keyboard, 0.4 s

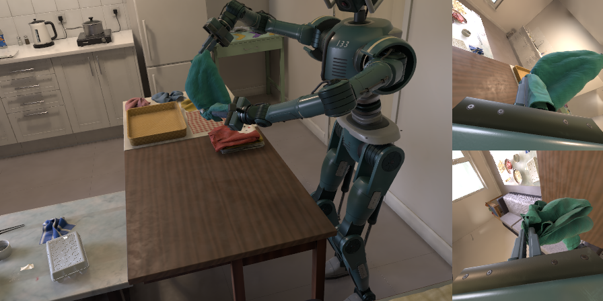R -118 379 1483, -64 60 -48, 62 77 13, 7. L -82 557 1317, -80 13 59, 39 -64 66, 3. Base. Camera 1656, -4 48 88, 100 9 0

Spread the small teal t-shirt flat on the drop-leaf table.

R> a1 f19 w10 q2 l2 x1 L> d5 r19 s9 i8 q1 l11 x1
